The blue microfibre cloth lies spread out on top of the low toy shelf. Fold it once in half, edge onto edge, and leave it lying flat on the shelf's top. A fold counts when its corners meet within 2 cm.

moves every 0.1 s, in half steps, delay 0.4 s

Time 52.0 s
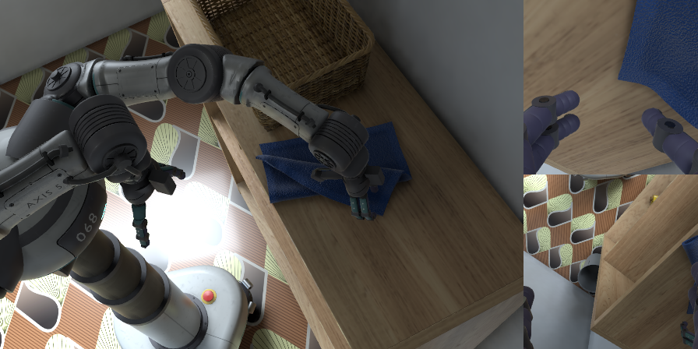C562 R449653320500600500534500594083t500450596i508549597m492549597e401619294 L519701339529595490532500595034t500523596i508477597m492478597e460656373

L494504511505510515500
L496502503501504508500
hold
hold
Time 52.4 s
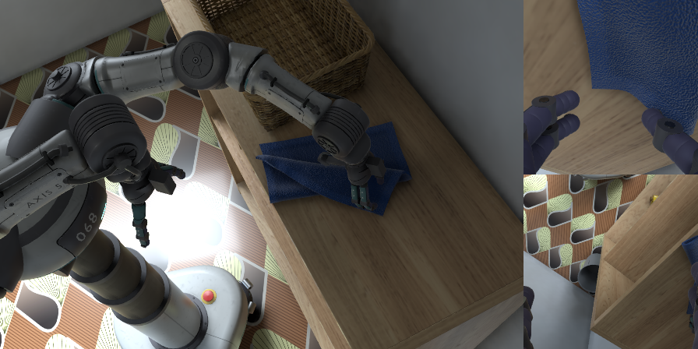C562 R449653320500600500534500594083t500450596i508549597m492549597e401619294 L520705346527595486548499588034t500523596i508477597m492478597e461657380

L498514498502492500500
L497528496502484502500
L495534497502482502500
L495534497500482502500
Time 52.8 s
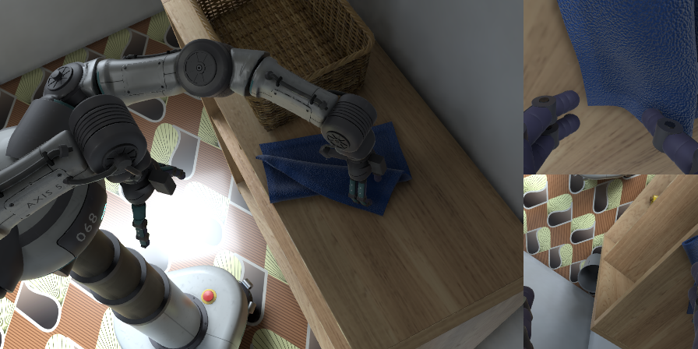C562 R449653320500600500534500594083t500450596i508549597m492549597e401619294 L519706347520597487553501585034t500523596i508477597m492478597e461659378

L498526498500488500500
L498516498
hold
Lt500499500
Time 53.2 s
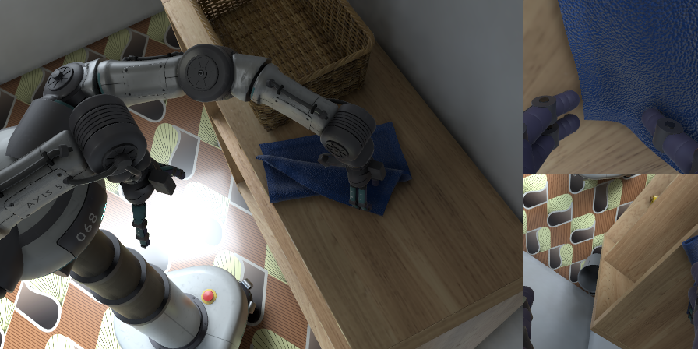C562 R449653320500600500534500594083t500450596i508549597m492549597e401619294 L519711347520598490545500589034t500523596i508477597m492478597e462661378

L500504500
Le504510501
hold
Lt500498501
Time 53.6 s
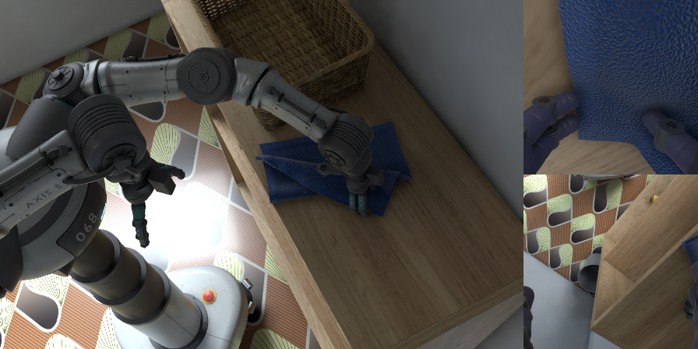C562 R448653320500600500534500594083t500450596i508549597m492549597e401619294 L518714347521597491540500592035t500524596i508478597m492478597e462662377

hold
Li500502500m500502500
Lt500495500i500505500m500505500
hold
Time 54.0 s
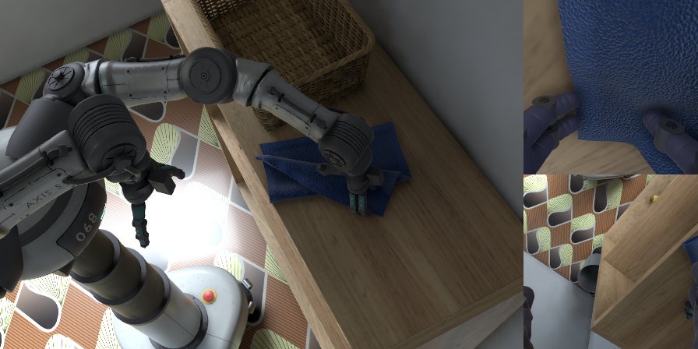C562 R448653320500600500534500594083t500450596i508549597m492549597e401619294 L518714347521597492540499592035t500524596i508478597m492478597e462663378

Lt500494500i500505500m500505500
Li500505500m500505500
Lt500494500i500505500m500505500
Li500505500m500505500
Lt500494500i500505500m500505500
Lt500494500i500505500m500505500
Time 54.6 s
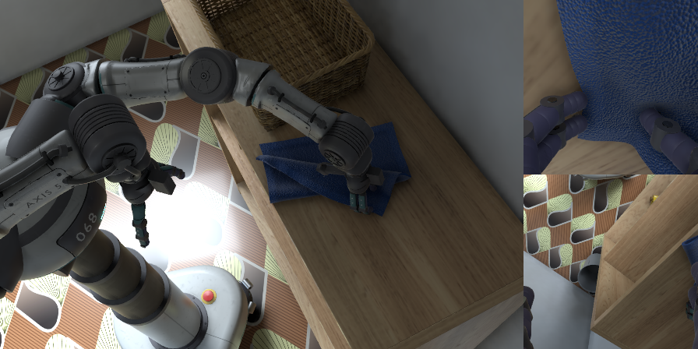C562 R448653320500600500534500594083t500450596i508549597m492549597e401619294 L518714347521597492540499592028t500522596i508482597m492483597e462663378

Li500505500m500505500
Lt500494499i500505500m500505500
Lt500494499i500505500m500505500
Lt500494500i500505500m500505500
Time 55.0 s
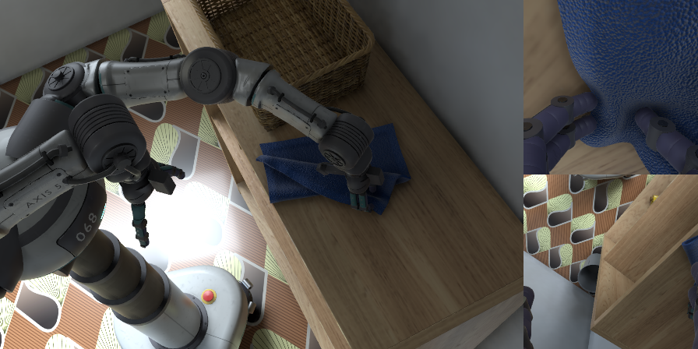C562 R448653320500600500534500594083t500450596i508549597m492549597e401619294 L518714347521597492540499592020t500519597i508488597m492488597e462662378

Lt500495500i500505500m500506500
Lt500495500i500505500m500506500
Lt500499500i500505500m500506500
Li500505500m500506500
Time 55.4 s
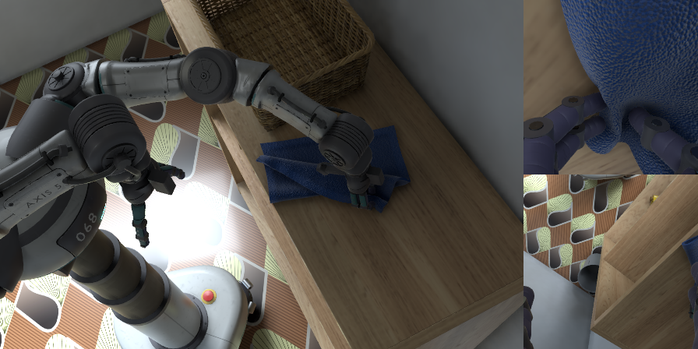C562 R448653320500600500534500594083t500450596i508549597m492549597e401619294 L518714347521597492540499592011t500515596i508493597m492493597e462662378

Li500506499m500505499
Lt500486494i500509495m500510494
Lt500475486i500517489m500518487
Lt500468478i500522483m500523481
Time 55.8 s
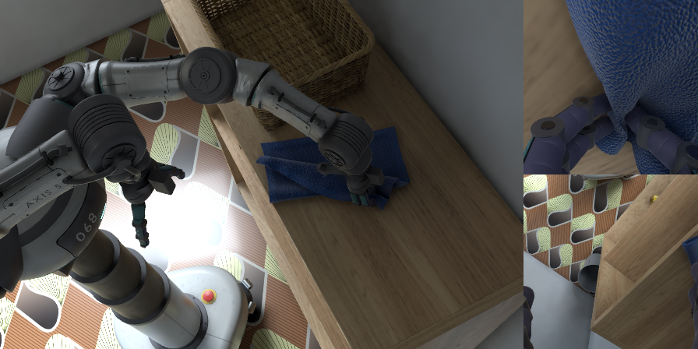C562 R448653320500600500534500594083t500450596i508549597m492549597e401619294 L518714347521597491540500592004t500514597i508498597m492499598e462662378

Li500521484m500522483
Lt500471479
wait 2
L498496502
L497492507
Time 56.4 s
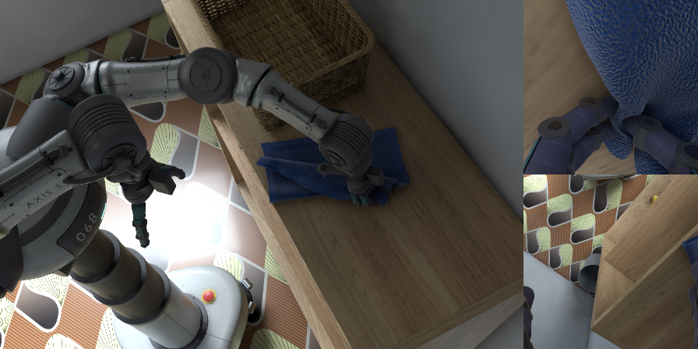C562 R449653320500600500534500594083t500450596i508549597m492549597e401619294 L518714347521597491540500592000t500511595i508501596m492502596e462663378

L497482517
L496470525500498500500
L496464533500486498500
L499462539498474498500
L504466544495468497500
L506472548495466497500
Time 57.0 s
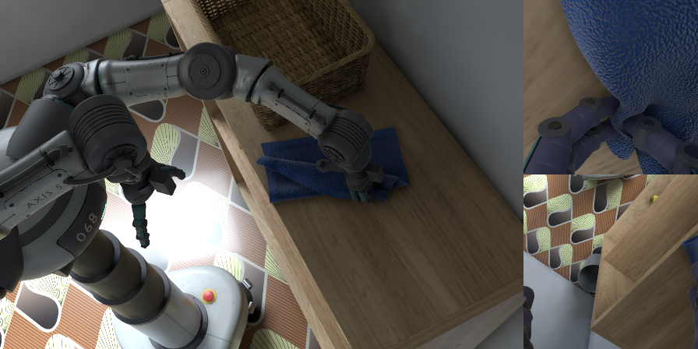C562 R449653320500600500534500594083t500450596i508549597m492549597e401619294 L518712348520597491540500592000t500511595i508501596m492502596e462661380

L508482543495470497500
L508492533497474496500i500520485
L508498523497478496500
L504500513497482496500
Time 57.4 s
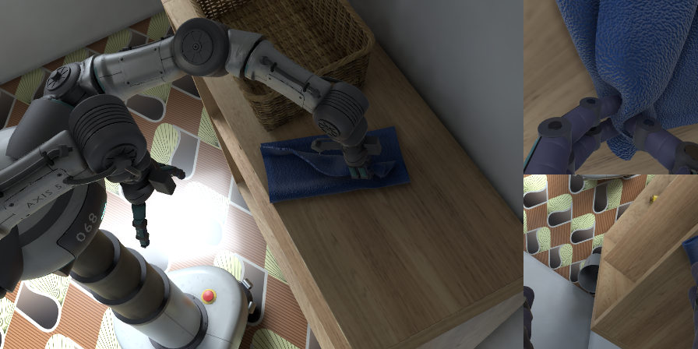C562 R449653320500600500534500594083t500450596i508549597m492549597e401619294 L518705356523597493525501597000t500511595i508501596m492502596e460655386

L501500508
hold
L500500500500498500500
hold
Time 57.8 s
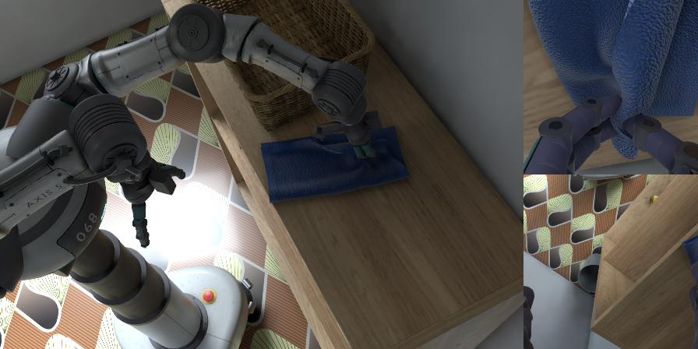C562 R449653320500600500534500594083t500450596i508549597m492549597e401619294 L520703364527596495506503600000t500511595i508502596m492502596e459653390

hold
hold
L515502503495490497500
L532510507493478493500
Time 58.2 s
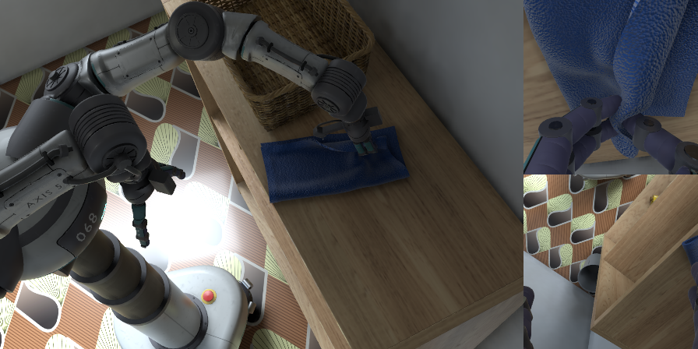C562 R449653320500600500534500594083t500450596i508549597m492549597e401619294 L520703365528596496501504600000t500511595i508502596m492502596e459653391

L539526515490468492500
L535540524490466492500
L521538525493476495500t500472480
L505526517497490496500
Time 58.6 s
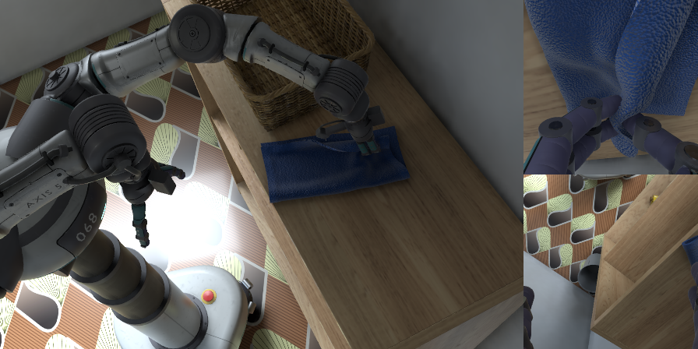C562 R449653320500600500534500594083t500450596i508549597m492549597e401619294 L522703365530595495496506600000t500511595i508502596m492502596e459653390

L497512509500496498500
hold
hold
hold
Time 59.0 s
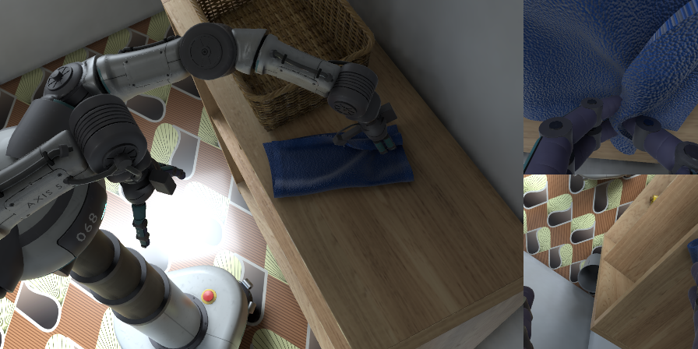C562 R449653320500600500534500594083t500450596i508549597m492549597e401619294 L528710370535594497477512597000t500511595i508502595m492502596e461660388

L500498502t500475483i500515488m500518487
L499498504t500491495i500498498m500499497
L497496507t500512501i500477502m500478501
L497494507t500521501i500472502m500469501
L499486504t500524501i500469501m500468500
L498474502t500515500i500481499m500481499
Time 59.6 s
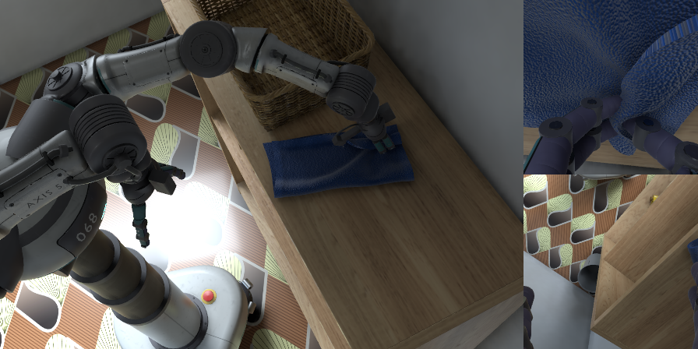C562 R449653320500600500534500594083t500450596i508549597m492549597e401619294 L528711370535593497477512596000t500511595i508502595m492502596e461660389

L492454501t500505500i500491499m500492499
L481438497m500499500
L460436479499500506500e481456520
L438444460498502513500
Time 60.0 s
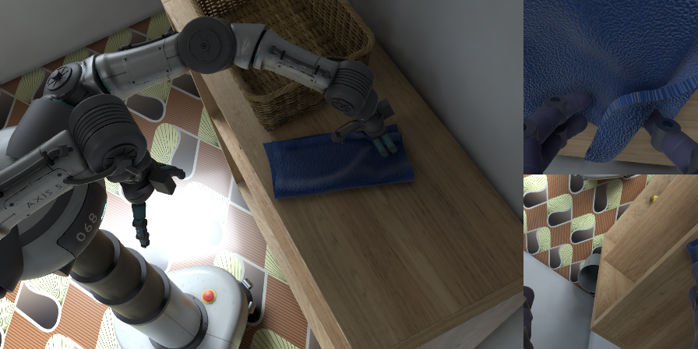C562 R449653320500600500534500594083t500450596i508549597m492549597e401619294 L528710372535594497477512596037t500526596i508478598m492477598e461659390

L426454448499502514500
L421462443499500514500
L420464441499500514500
L423466445500500514500
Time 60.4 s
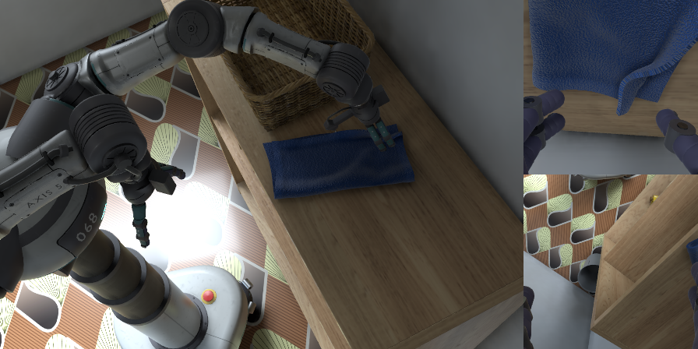C562 R449653320500600500534500594083t500450596i508549597m492549597e401619294 L523699370534594497476512596051t500531596i508469597m492469597e458651393

L434470451500500512500
L449476462498500511500
L465484474498500511500
L479490483499500508500
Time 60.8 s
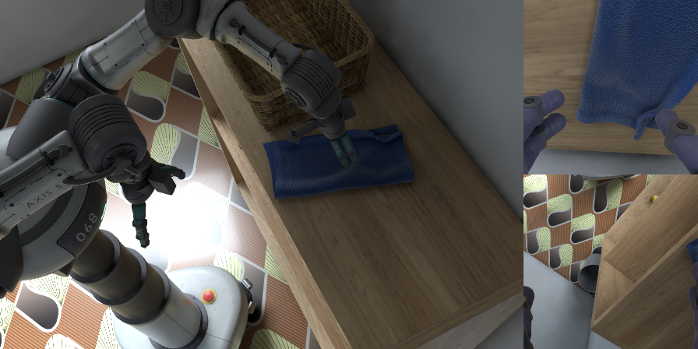C562 R449653320500600500534500594083t500450596i508549597m492549597e401619294 L505689357523597495476510596051t500531596i508469597m492470597e452640393

hold
L498498498
hold
hold
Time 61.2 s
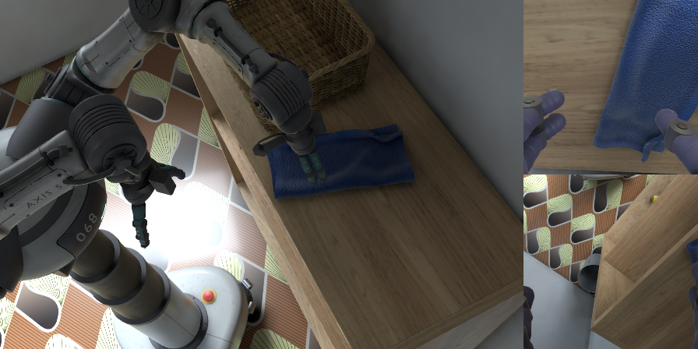C562 R449653320500600500534500594083t500450596i508549597m492549597e401619294 L496685350516599495475509596051t500531596i508469597m492470597e450637392

L515508505499500496500t500497500i500504500m500503500
L534516510499500492500t500493500i500507500m500507500e513520504
L556526516496500487500t500490500i500510500m500510500
L571534520495500483500t500490500i500512500m500512500
L583540524496500480500t500492500i500508500m500508500
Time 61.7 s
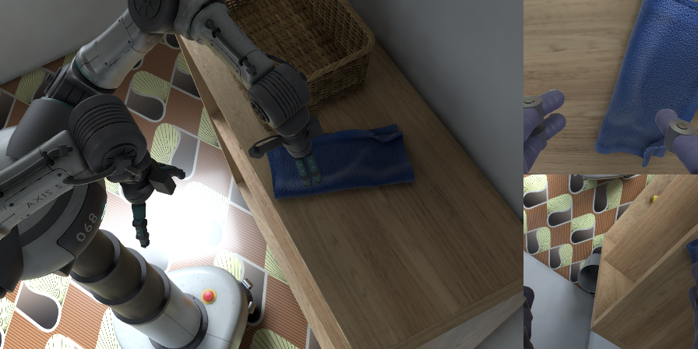C562 R449653320500600500534500594083t500450596i508549597m492549597e401619294 L494684349514599495475509596051t500531596i508469597m492470597e450636391

L588542525496500478500t500491498i500507499m500507499
L590546527496500478500t500499500i500501500m500501500
L585548530496500478500t500498500i500502500m500502500
L566554529497500482500t500490497i500508498m500508498
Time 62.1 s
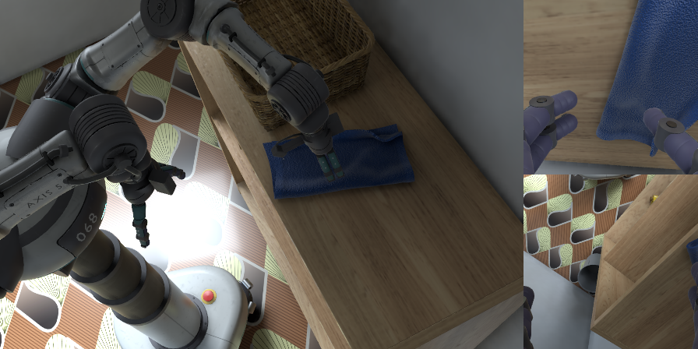C562 R449653320500600500534500594083t500450596i508549597m492549597e401619294 L508690353524597492476514596031t500522596i508480597m492480597e455644390

L546558528498500488500t500499500i500501500m500501500
L525550526499500496500t500495498i500504499m500504499
L509538527t500504501i500498501m500498501
L499522531505498503500t500503501m500498501
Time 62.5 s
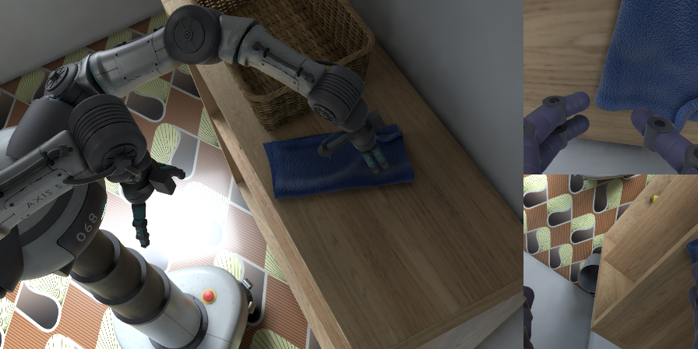C562 R449653320500600500534500594083t500450596i508549597m492549597e401619294 L524699358537592490478519596023t500517596i508483596m492483597e459652387

L494510534507498507500i500498501
L492502536509498506500
L490500536509498506500
L490500536509498506500
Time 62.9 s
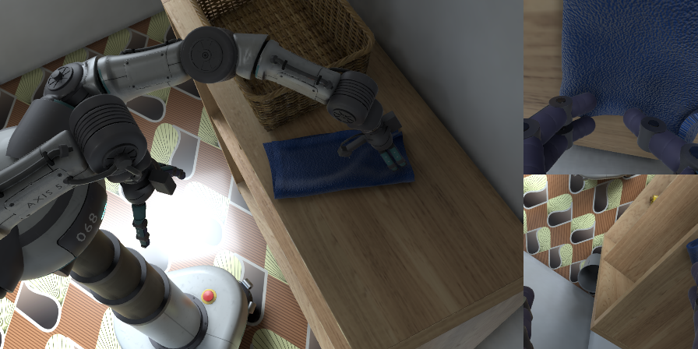C562 R449653320500600500534500594083t500450596i508549597m492549597e401619294 L531710364541590489479521596015t500513595i508487596m492487596e462661387

L492498536507500507500
L492494534507500505500
L488488526507498505500
L486472513
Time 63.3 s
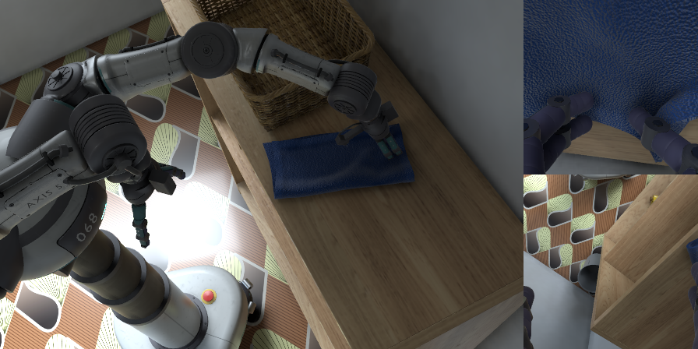C562 R449653320500600500534500594083t500450596i508549597m492549597e401619294 L529711371537593495477514596020t500516596i508485597m492485597e461661390

L484458499
L484458493e490474514
L489466494e492484512
L493480497
